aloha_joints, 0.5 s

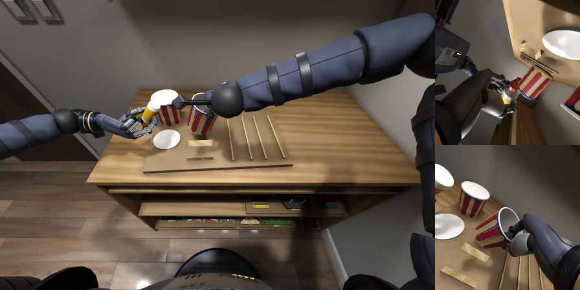R joints 118 15 -117 110 52 -59 106, 553 39 166, 23 13 -97, 96 14 24, 0, tips 15 38 124, 24 50 126, 7 54 125, -10 43 56, -22 42 51. L joints 91 74 -109 97 1 60 -40, 521 226 192, 64 -75 15, 67 64 38, 30, tips 16 -23 125, 24 -66 125, 6 -68 126, -10 -43 55, -22 -42 50. Torso joints 634. Base. Head 1 50. Camera 127 2 521, 64 1 -77, 2 -100 0
[1.590, 1.286, -1.895, 1.691, 0.020, 1.042, -0.694, 0.31, 0.016, -0.023, 0.125, 0.024, -0.066, 0.125, 0.006, -0.068, 0.126, -0.010, -0.043, 0.055, -0.022, -0.042, 0.050, 2.053, 0.264, -2.048, 1.921, 0.905, -1.032, 1.858, 0.00, 0.015, 0.038, 0.124, 0.024, 0.050, 0.126, 0.007, 0.054, 0.125, -0.010, 0.043, 0.056, -0.022, 0.042, 0.051, 0.634, 0.000, 0.000, 0.000, 0.022, 0.873]

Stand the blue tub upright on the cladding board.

[1.591, 1.287, -1.894, 1.692, 0.019, 1.041, -0.693, 0.15, 0.015, -0.032, 0.123, 0.024, -0.063, 0.124, 0.006, -0.062, 0.124, -0.010, -0.043, 0.055, -0.022, -0.042, 0.050, 1.973, 0.063, -2.035, 1.642, 0.941, -1.179, 1.436, 0.00, 0.018, 0.056, 0.117, 0.021, 0.041, 0.122, 0.006, 0.048, 0.121, -0.010, 0.043, 0.056, -0.021, 0.041, 0.052, 0.634, 0.000, 0.000, 0.000, 0.020, 0.872]
